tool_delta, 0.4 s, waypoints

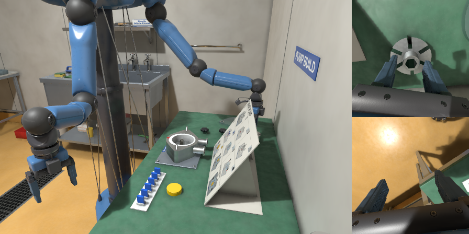R -368 463 570, 0 100 0, 69 0 72, 94. L 396 524 1114, 0 100 0, 52 0 85, 52. Base. Camera 596, -1 38 92, 100 2 0

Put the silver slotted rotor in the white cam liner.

R500500500 L500499519500499500460 B500500500
